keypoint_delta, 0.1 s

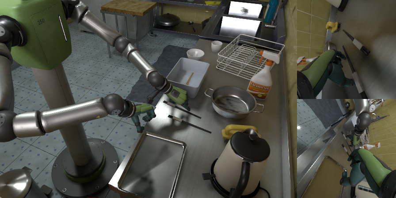R -16 649 579, 38 91 -18, 46 -2 89, 25, tips 17 19 107, 16 74 108, 6 44 74, -10 40 66, -21 39 60. L 162 750 807, 31 87 39, -79 1 62, 52, tips 14 -1 124, 15 -93 125, 6 -43 74, -10 -40 66, -21 -39 59. Camera 1564, -1 65 76, 100 2 0

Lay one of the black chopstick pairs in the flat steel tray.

R500500500502500504498500496t500500500i501501500m500500500r500500500l501500499 L500501501497500502504500497t502503499i500503501m500500500r500500500l500500500
